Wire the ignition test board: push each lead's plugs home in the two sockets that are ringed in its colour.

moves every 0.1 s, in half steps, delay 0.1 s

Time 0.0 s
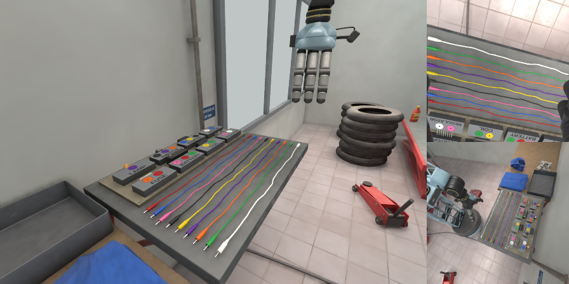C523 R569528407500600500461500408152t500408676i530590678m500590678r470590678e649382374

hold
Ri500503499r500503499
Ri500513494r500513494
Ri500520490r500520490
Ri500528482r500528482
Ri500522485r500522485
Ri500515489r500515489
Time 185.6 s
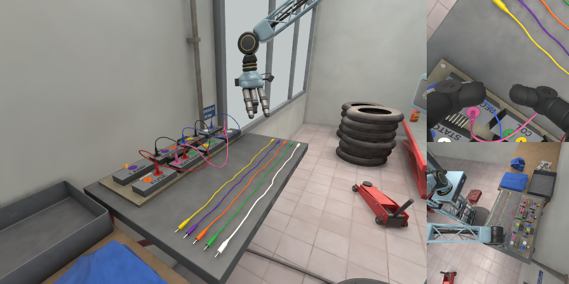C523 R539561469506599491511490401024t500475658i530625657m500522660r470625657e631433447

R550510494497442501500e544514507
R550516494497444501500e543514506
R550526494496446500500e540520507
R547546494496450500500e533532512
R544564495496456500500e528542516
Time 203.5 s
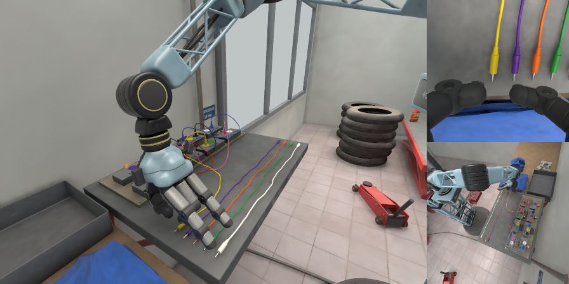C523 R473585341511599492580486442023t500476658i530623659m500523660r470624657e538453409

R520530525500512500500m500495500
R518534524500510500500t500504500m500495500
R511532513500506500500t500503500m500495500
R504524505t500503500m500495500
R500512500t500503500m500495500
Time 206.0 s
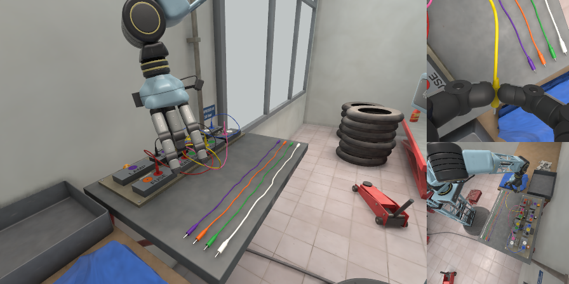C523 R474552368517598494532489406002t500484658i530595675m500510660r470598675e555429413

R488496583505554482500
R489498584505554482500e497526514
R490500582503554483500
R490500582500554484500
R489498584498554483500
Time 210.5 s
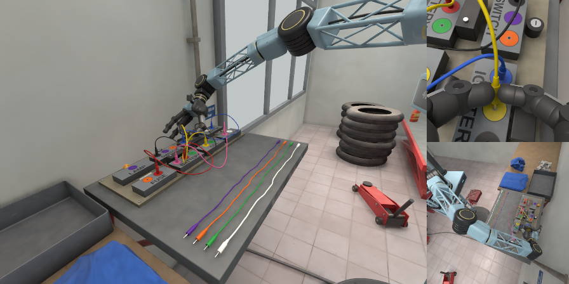C523 R465580462468568434410500544002t500485658i530595675m500510661r470598676e573487446

R508498518505500498500
R507500516
R507500513504500498500
hold
R501500503
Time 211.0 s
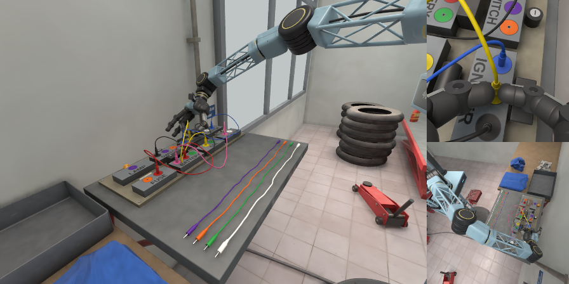C523 R467579467468570436410500544002t500484658i530595675m500510661r470598676e574485446

R500500500
hold
Rt500515491m500477484r500501499
R500502500t500521486i500501500m500469475
R500504500t500522485i500500501m500467474r500500499
R500508500m500467473r500498501
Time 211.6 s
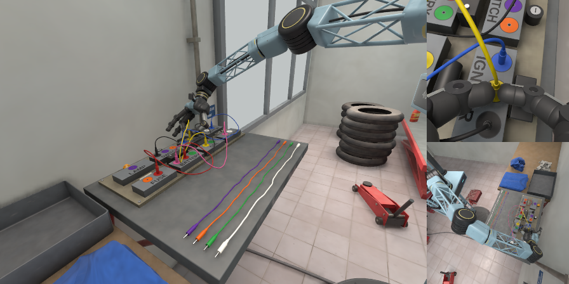C523 R467579467469571437410500544002t500485658i530596675m500510661r470598675e573485446

R500510500t500522484r500497501
R500514500
R500518500
R501524498
R500526500
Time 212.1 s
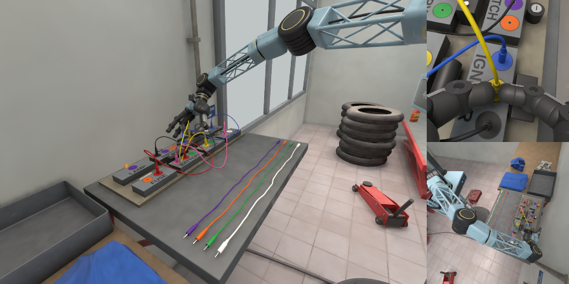C523 R467581467469571437410500544002t500485658i530595676m500510661r470595676e573487446

R500520500
hold
hold
R500514500t500520486i500502499m500469476r500502499
R500510500t500509493i500514492m500485488r500514493
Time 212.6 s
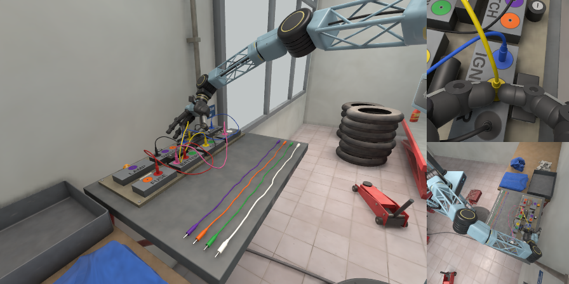C523 R467582467469571437410500544002t500485658i530595676m500510661r470595676e573488446

R500508500t500496499i500517490m500504497r500517491
R500504500t500490501i500522485m500512499r500521487
Rt500489501i500516489m500514500r500516489
R502496501t500492501i500513490r500513490
Rt500497500i500508494m500504501r500508493
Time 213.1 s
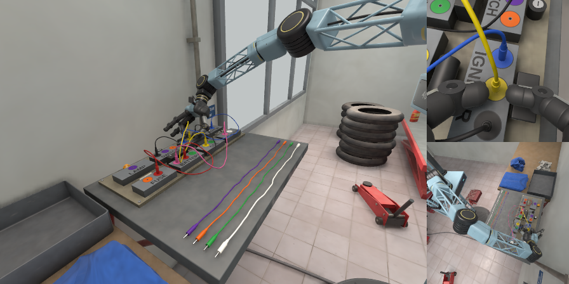C523 R467583467469571437410500544020t500477658i530619661m500520659r470619662e573488446

R500498500
R501490503506500497500
R503478506517500491500r500503497e503450499
R504462509527498488500
R506456510534498485500
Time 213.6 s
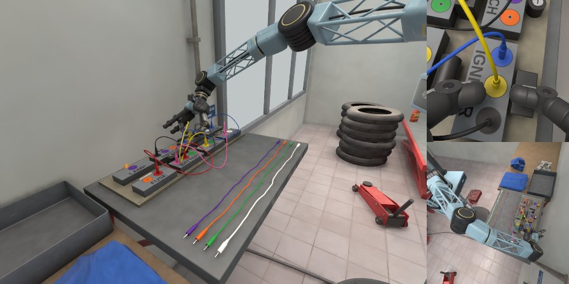C523 R468580468472576442410500544024t500475658i530625657m500522660r470621660e573483446

R507452511538498482500
R512448511540496481500
R527438506539484483500r500504496
R543430501537470487500
R558428496533460491500
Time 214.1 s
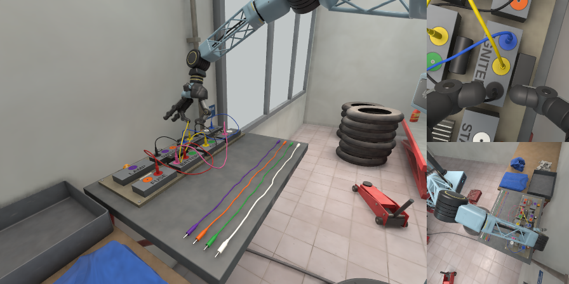C523 R472567471487594469407499537024t500475658i530625657m500522660r470622660e571455439

R565434491528452495500
R568452490522446498500
R567470492514444499500
R566486494509444500500e548464504
R563496494505444503500
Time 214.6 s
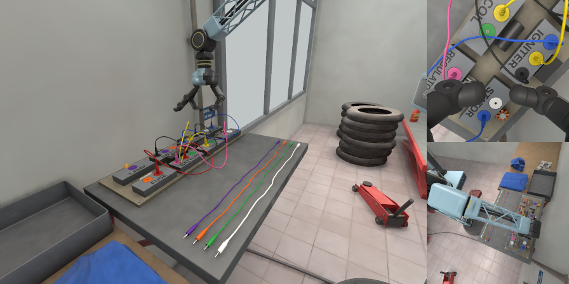C523 R489555469498599486400497493024t500475658i530625657m500522660r470622660e579431432

R561504493503444502500
R561506493502444501500
R560508492499444502500
R561508493498444503500
R563508494501444503500
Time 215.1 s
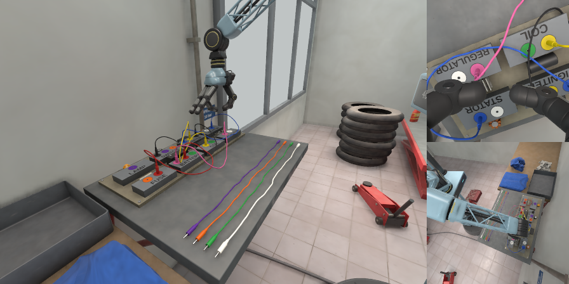C523 R505556468502599489416495446024t500475658i530625657m500522660r470622660e591425435

R561508493501446503500
R560506492499446502500e556496515
R560508495498444503500
R560508495498444503500
R561508493498444503500r500505496
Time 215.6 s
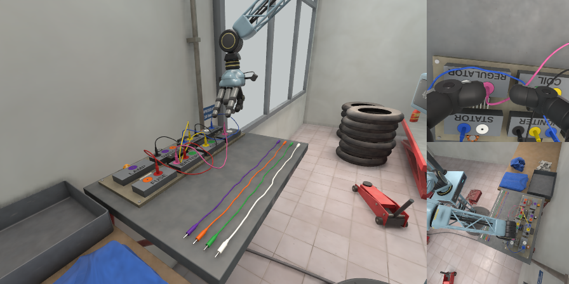C523 R521558466504599490453493412024t500475658i530625657m500522660r470622660e605423438

R560506492498444503500
R561508493498444503500r500503497
R561508493496444502500
R561508493497444501500
R560508495497444501500e557506509
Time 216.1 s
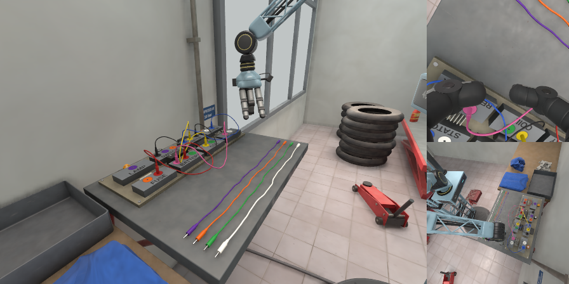C523 R537560464506599491502490400024t500475658i530625657m500522660r470625656e619423440

R560508495496446502500
R563508494496446502500
R561508493497444501500
R560518492497446501500
R556530495496448500500
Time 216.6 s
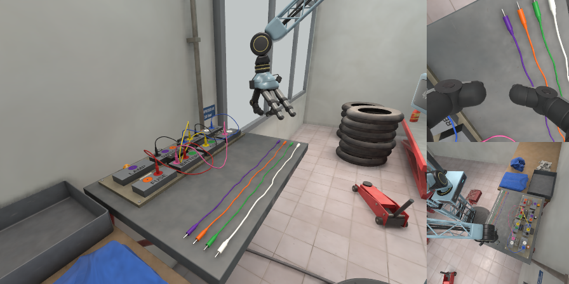C523 R553562463509599492550489414024t500475658i530625657m500522660r470625656e633423442

R553550496496454500500e538534519
R548566497497460501500e530544524
R540576495497468501500e520548525
R531574497497476501500e510546524
R523562497498482499500e504540521
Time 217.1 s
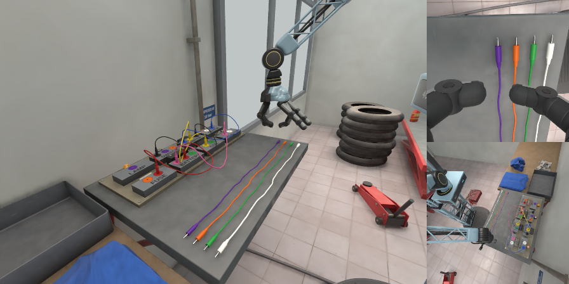C523 R565577462511599492577487438024t500475658i530625657m500522660r470625656e642432447

R516546500500488500500e501528514
R509524500500494500500
hold
hold
hold
hold
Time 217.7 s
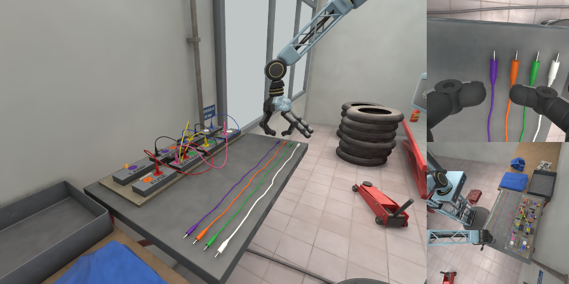C523 R568585462511599492582486444024t500475658i530625657m500522660r470625656e643439450

R501512498t500502500m500498500
R501526498t500505500m500495500
R500534500
R499534502t500505500m500495500
R500528500m500495500
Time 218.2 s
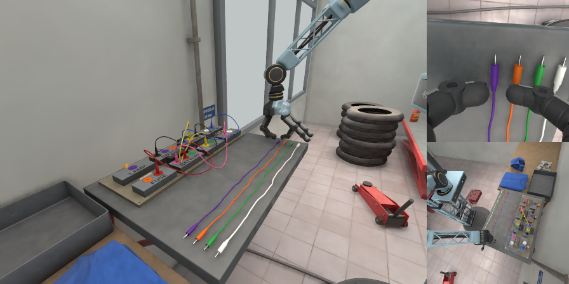C523 R568591462512599492582486444016t500479658i530625657m500518660r470625656e641441451

R500520500t500503500m500495500
R500508500t500503499m500495500
R500502500t500504499m500495500
Rt500504499m500495500
Rt500504500m500495500
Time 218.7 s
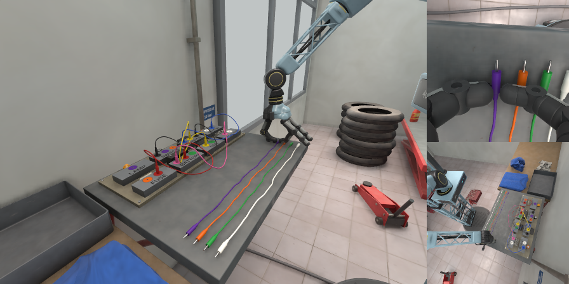C523 R568594462511599492582486444005t500483658i530625657m500511660r470625656e640444452

Rt500504500m500496500
Rt500501499i500499501m500498498r500499501
Rt500502497i500496503m500495496r500494505
Rt500504496i500492507m500492494r500493506
R498498499t500505496i500492506m500491494r500493506
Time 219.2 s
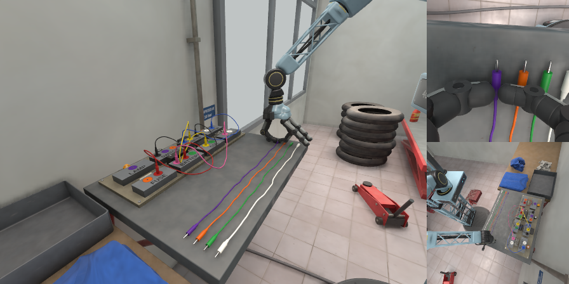C523 R568594462511599492582486444002t500484658i530622659m500510660r470622659e640444452

R498480499t500509494i500492506m500485491r500492506
R497456498500502500500t500511493i500492506m500483489r500492506e513478489
R490428497499508502500t500512493i500492505m500482489r500492506
R480408491499516502500i500492505r500492505
R463394488498526503500i500492505r500492505
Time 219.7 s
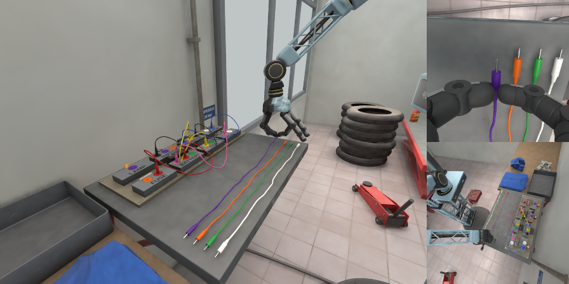C523 R567584462510599492580487441002t500484658i530610668m500510660r470611668e642439450

R448392482497536505500i500492505r500492505e500440468
R434398479497544505500i500492505r500492505e493450471
R422410475496548507500i500493504r500493504e480456475
R409434467496552507500
R399456463496556507500
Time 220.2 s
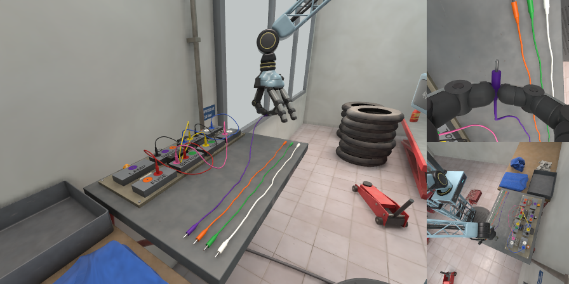C523 R551558456502599488555489417002t500484658i530599675m500510660r470600674e641424442

R394478463498556508500
R391488461500556509500i500499500r500498501
R392492460501556510500
R392492460501556510500
R392492460501556510500i500498501
